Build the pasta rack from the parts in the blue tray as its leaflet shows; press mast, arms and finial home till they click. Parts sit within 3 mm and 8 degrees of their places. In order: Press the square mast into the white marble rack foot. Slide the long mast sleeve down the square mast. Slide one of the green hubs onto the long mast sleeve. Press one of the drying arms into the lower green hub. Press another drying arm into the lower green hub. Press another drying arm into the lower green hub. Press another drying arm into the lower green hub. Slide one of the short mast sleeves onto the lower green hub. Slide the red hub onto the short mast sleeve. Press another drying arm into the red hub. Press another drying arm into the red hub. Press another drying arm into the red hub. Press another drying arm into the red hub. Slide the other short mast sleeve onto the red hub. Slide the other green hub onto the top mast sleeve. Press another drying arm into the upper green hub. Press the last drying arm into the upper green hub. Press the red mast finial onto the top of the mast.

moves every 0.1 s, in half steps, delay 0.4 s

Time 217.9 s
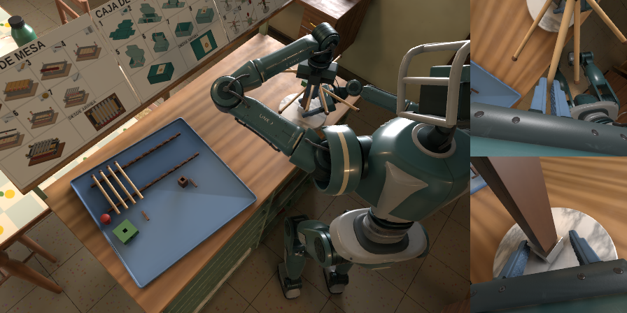C557 R584765485415553494493500600067e691728446 L573700442505600497596494472009e508669412

L583542596504570501500
L572552598502572500500
L564556598502572500500
L555556591502566500500
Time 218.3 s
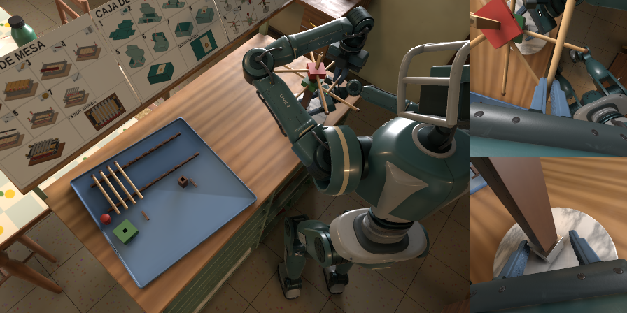C557 R585765485415553494493500600067e691728446 L599696458503600498576497435009e528661431

L543550580504556501500
L517538560504542499500
L487526542502528498500
L465516524500516498500
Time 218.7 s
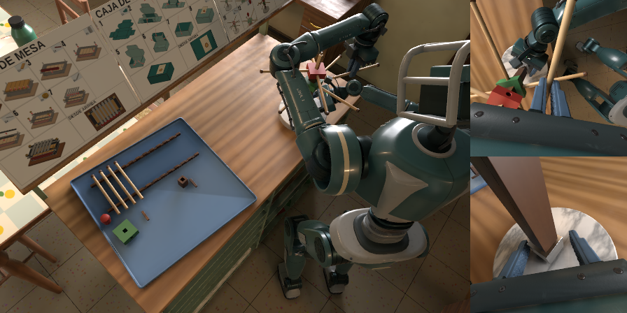C557 R585765485415553494493500600067e691728446 L614706477501600498535498406009e548666443

L459508510500506500500
L471506504
hold
hold
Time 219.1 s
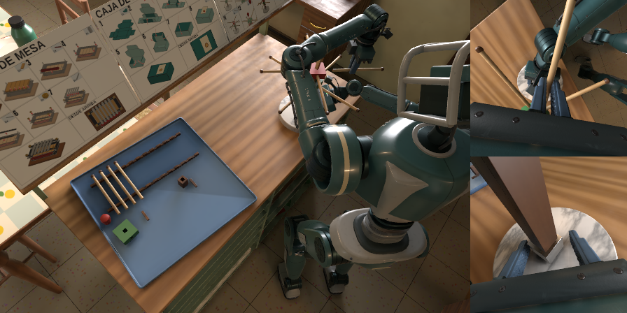C557 R585765485415553494493500600067e691728446 L617712487501600500509500400009e557670446

hold
L495504503
L491504502
L489504504500498500500
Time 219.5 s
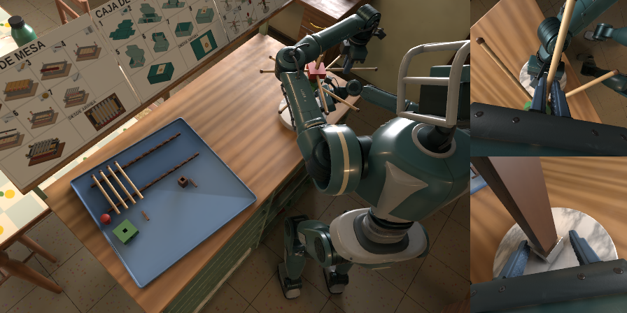C557 R585765485415553494493500600067e691728446 L612712487500600500507500400009e552670445

L487504504
L487504504
L489504504
L489504504
L485502503
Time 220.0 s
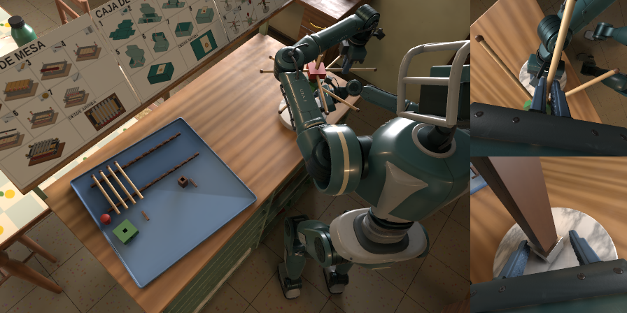C557 R585765485415553494493500600067e691728446 L611713487500600500508500400009e551671445

L485502503
L487502504
L489504504
L489504504
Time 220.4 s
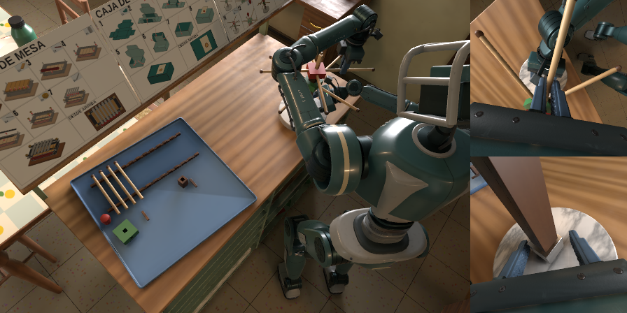C557 R585765485415553494493500600067e691728446 L609713487500600500508500400009e549671444

L487504505
L487502505
L485502505
L481504504
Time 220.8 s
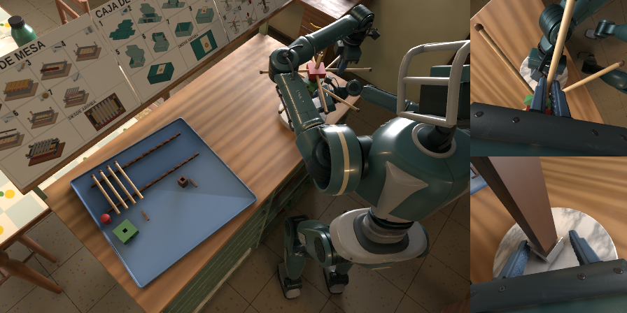C557 R585765485415553494493500600067e691728446 L607713486500600500508500400009e547671444

L477504504
L497504505
hold
hold
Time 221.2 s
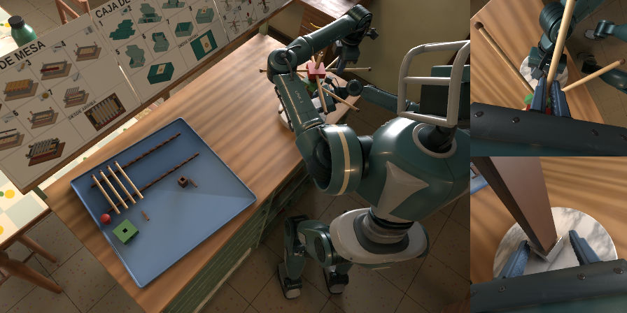C557 R585765485415553494493500600067e691728446 L606713486501600500508500400009e546671443

L495502505500500500500
L495502505
hold
L491502504498500502500
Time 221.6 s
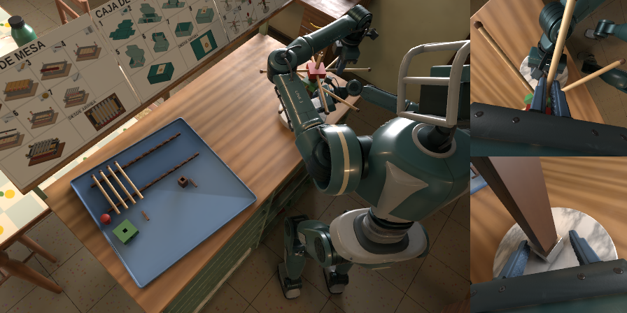C557 R585765485415553494493500600067e691728446 L606713486501600500508500400009e546671443

L485504505
L481504504
hold
L487504505
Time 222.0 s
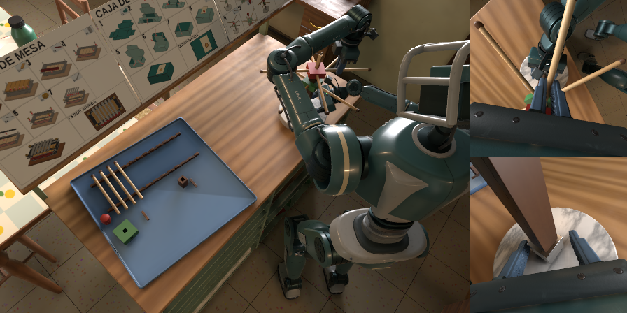C557 R585765485415553494493500600067e691728446 L606713486501600501508500400009e546671443

L496504507
L500504508
L501504506
hold
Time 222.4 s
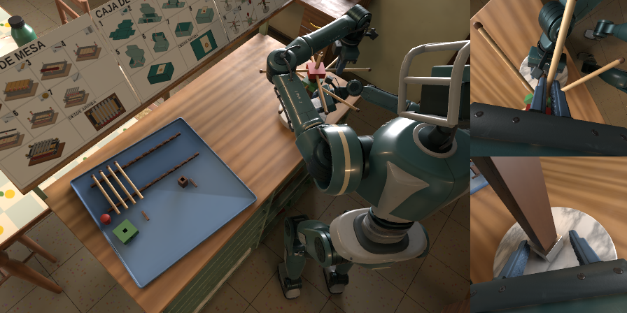C557 R585765485415553494493500600067e691728446 L606713486502600500507500400009e545671443

hold
hold
hold
L501502504
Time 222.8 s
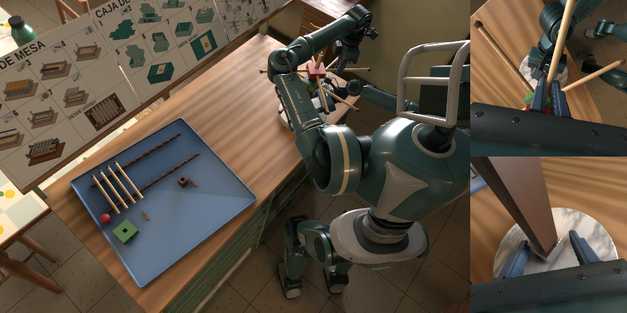C557 R584765485415553494493500600067e691728446 L606713486500600500508500400009e547671443

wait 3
L499502504500500500513
hold
L497502505
hold
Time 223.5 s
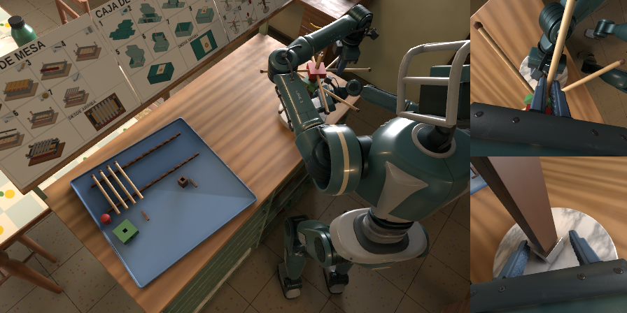C557 R584765485415553494493500600067e691728446 L606713486500600500508500400009e547671443

hold
hold
hold
hold
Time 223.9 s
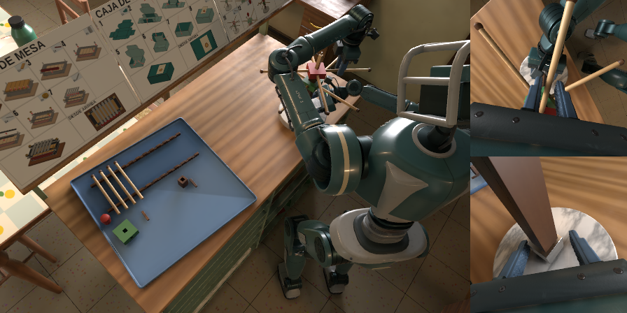C557 R585765485415553494493500600067e691728446 L606712486500600500508500400022e547671443

L497504504
hold
L497504505
L497504505
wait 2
L507488505
L514472503
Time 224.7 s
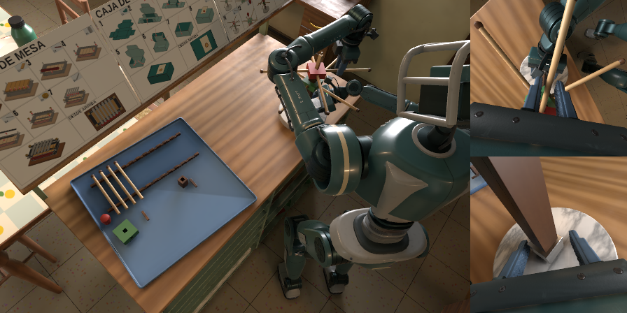C557 R585765485415553494493500600067e691728446 L606713486500600500508500400022e547671443

L512458492498498498500
L501458476499494494518
L475468450499490485500
L449482429498486479500
L428494412498484477500
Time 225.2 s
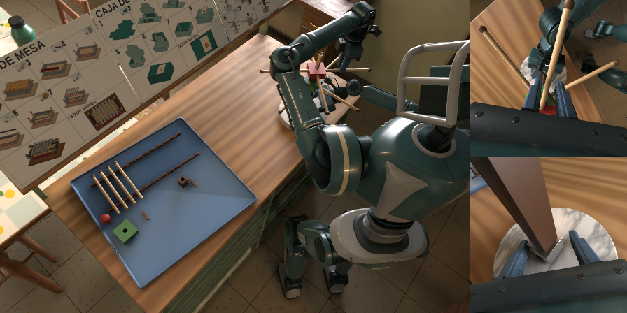C557 R585765485415553494493500600067e691728446 L608709486500600500508500400022e548669444

L419500406500484478500
L408510408500484480500
L400518417499486485500
L390530427497488493500
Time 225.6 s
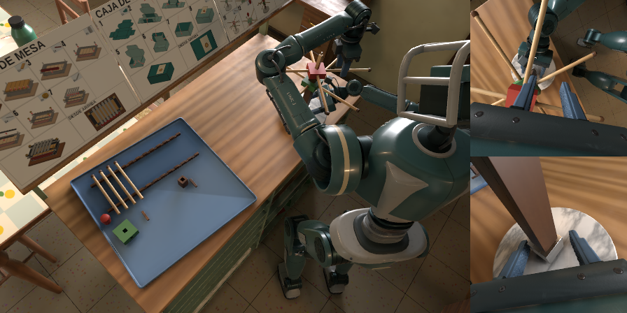C557 R585765485415553494493500600067e691728446 L602702474511599501516499401040e538668439

L386540438496490497500
L382548446496492501500e432522370
L380550449495494503500e447516367
L379550451495494503500e460512364
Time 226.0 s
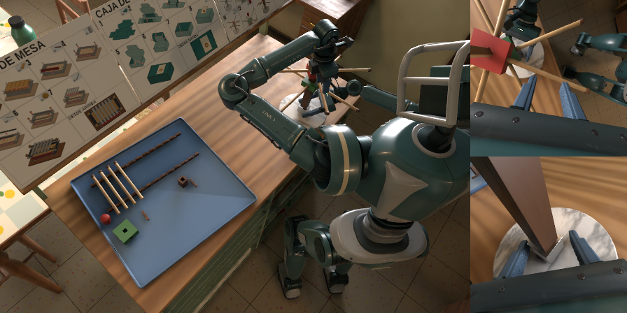C557 R585765485415553494493500600067e691728446 L583704455523597504526498404040e513675420

L379550451495492503500
L382550450497490504500
L382550450497488504500
L383550450498486502500
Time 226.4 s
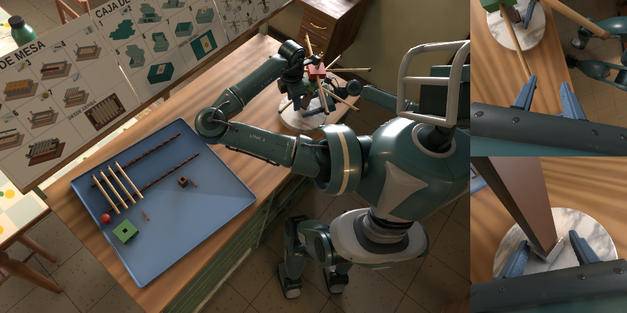C557 R585765485415553494493500600067e691728446 L562712444522597504531497405040e498679394

L383550450500484500500
L386550449502482498500e527490397
L386550449503480496500e530492410
L388550449505476495500e531492425
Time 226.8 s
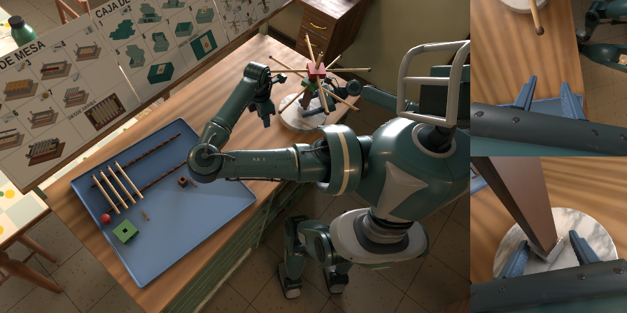C557 R585765485415553494493500600067e691728446 L535723431520598504539496408040e495680365

L388550447505474495500e529494438
L388548447505474495500e527496446
L386550447507472495500e522498460
L388550447507472495500e516506473
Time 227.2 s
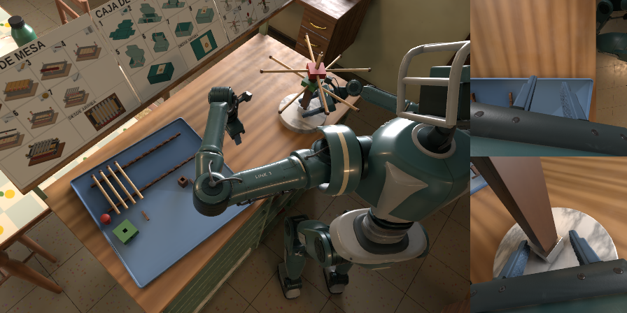C557 R584765485415553494493500600067e691728446 L512733419521597509551497414040e500678343

L390548449507472497500e509508484
L405554457507476497500e501516496
L427558467505482497500
L456556483502490498500
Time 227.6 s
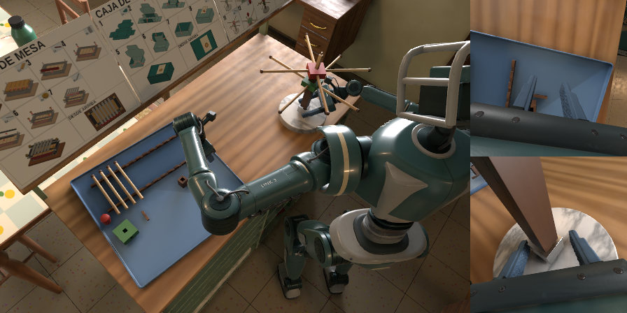C557 R584765485415553494493500600067e691729446 L492741409523596517565498424040e505677332

L480546496500494502500
L495526503500498502500
L497510504
hold
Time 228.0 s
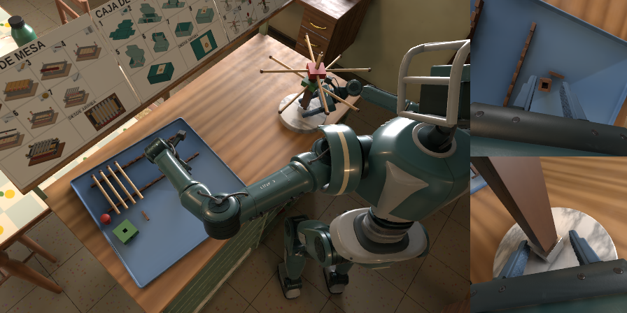C557 R585765485415553494493500600067e691728446 L472752398522594526577500436040e506679330

hold
hold
hold
hold
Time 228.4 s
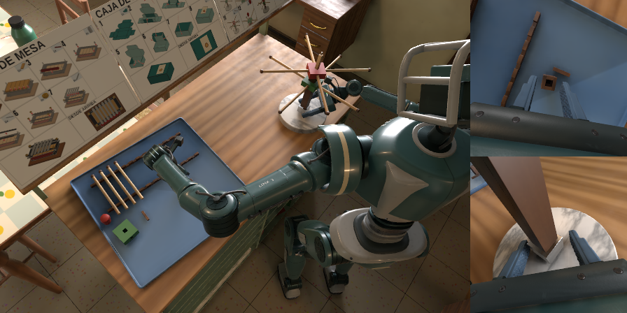C557 R585765485415553494493500600067e691728446 L470758397521594527578500437040e505680332

L499502504
hold
L499502504
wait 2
L501516504
L505532505500498500500
L505542505
L503544505
L501542504
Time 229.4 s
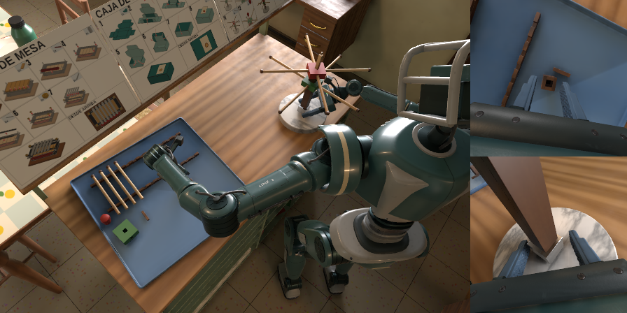C557 R585765485415553494493500600067e691728446 L470758397521594527578500437040e505680332

L499534504
L498520502
hold
hold
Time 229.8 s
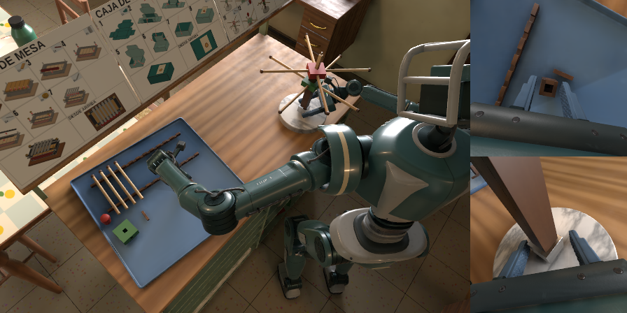C557 R585765485415553494493500600067e691728446 L471766398521594527578500438040e504681333

L499502504498500500460
hold
hold
hold
hold
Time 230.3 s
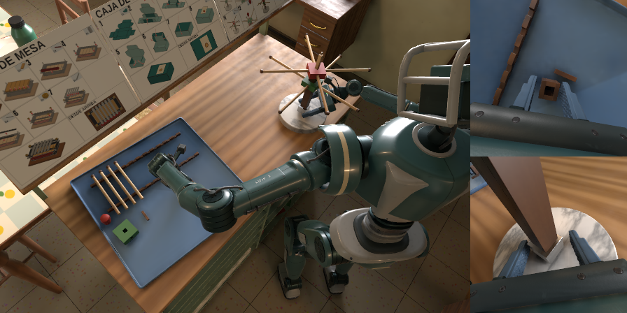C557 R585765485415553494493500600067e691728446 L471769398521594527578501438040e503682335

hold
L499486504e506504489
L501464504
L507434507
L517414516500500498500
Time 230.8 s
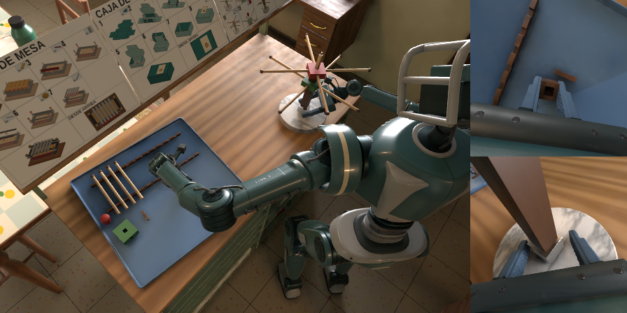C557 R585765485415553494493500600067e691728446 L471769398521594526578500438025e503682335

L540410534
L567418554
L584430570e503490496
L593438576498502500500e494498509
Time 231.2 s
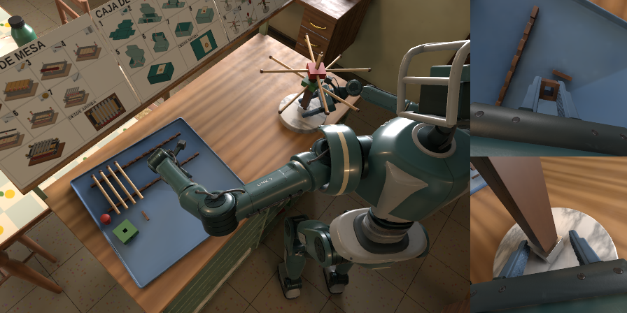C557 R584765485415553494493500600067e691728446 L472761398520594527579500438025e505681332

L595442576e488502518
L597444576500502498500
L597444576
L595444578
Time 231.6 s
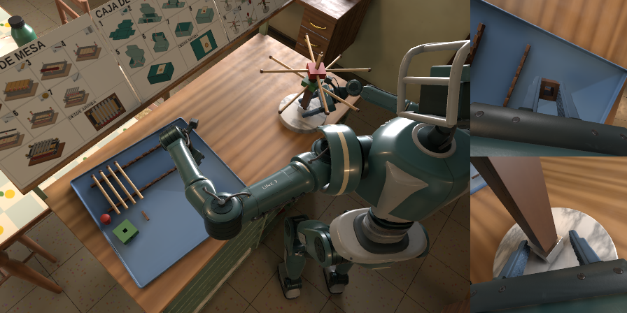C557 R584765485415553494493500600067e691728446 L481745405521594527579501438025e507677329

L595442578498502498500
L595444578
L595444578
L595444578500502500500
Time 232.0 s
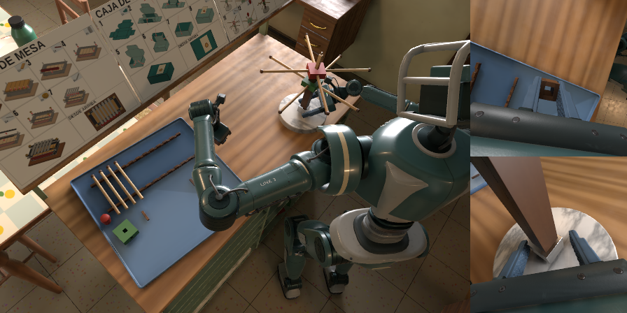C557 R585765485415553494493500600067e691728446 L504731422521594527578501437025e503677335

L595442578
L597442578
L595444576e507500638
L595444578500500500500e521488641
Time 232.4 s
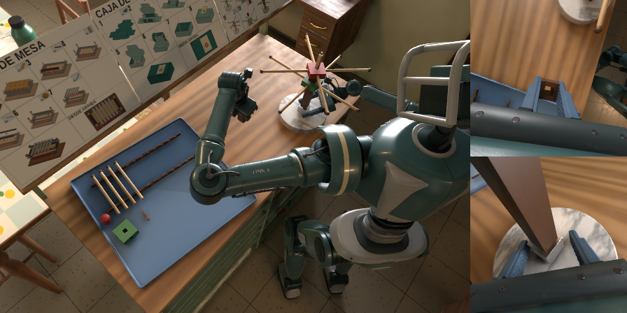C557 R584765485415553494493500600067e691728446 L521720436521594526577500437025e497678352

L595444578e535478640
L595444578500502500500e547472632
L595442578e559466624
L595444578
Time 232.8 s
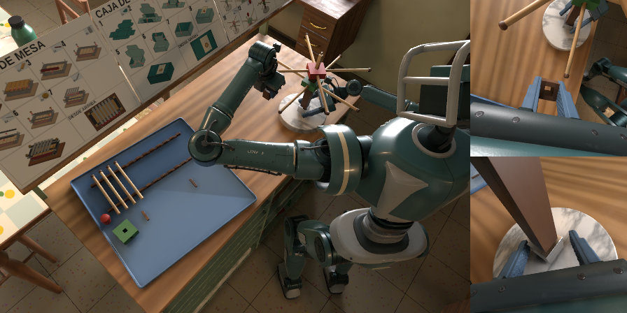C557 R585765485415553494493500600067e691728446 L544706453522594526577500436025e495680380

L593446576
L588452571
L570466559500502500500
L552484547
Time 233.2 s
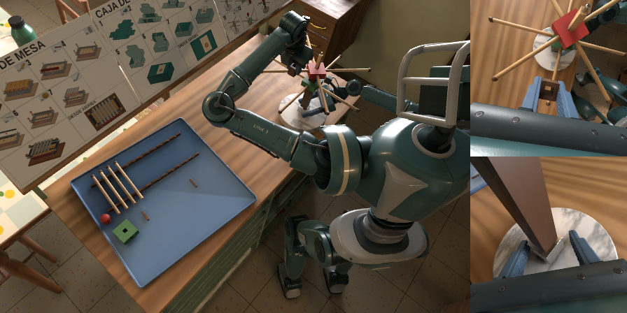C557 R584765485415553494493500600067e691728446 L564694468522594525576500435025e504675408

L529510530
L513526519
L502526509
L499514506
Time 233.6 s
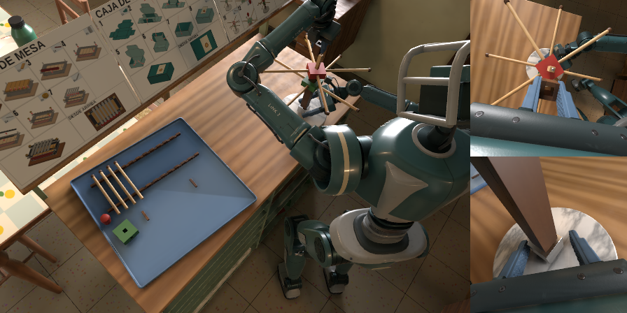C557 R585765485415553494493500600067e691728446 L582683482522594525576500435025e520667426

hold
hold
hold
hold
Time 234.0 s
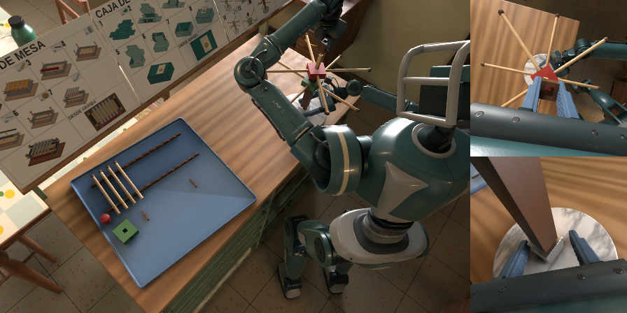C557 R584765485415553494493500600067e691728446 L586685486522594525576500435025e523668429

L497504505
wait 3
L499506506
L499510506
L499514506
L497514505
L497514505
L499516506500498500500
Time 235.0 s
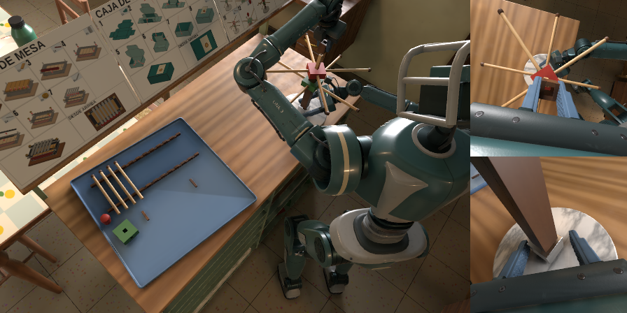C557 R585765485415553494493500600067e691728446 L586686486522594525576500435025e523668429

L499516504
L497514504500500500500
L497514505
L497514505
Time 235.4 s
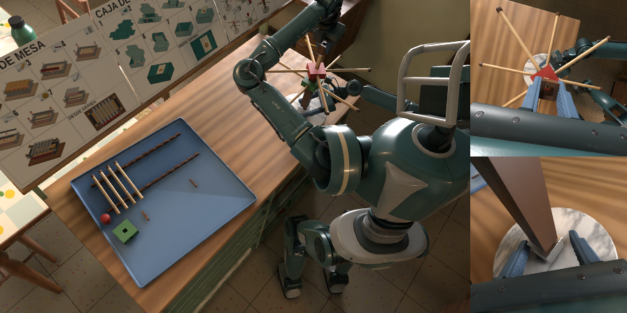C557 R585765485415553494493500600067e691728446 L586688486522594525576500435025e523669429

L499514506
L499514506
L499512506
L497508505
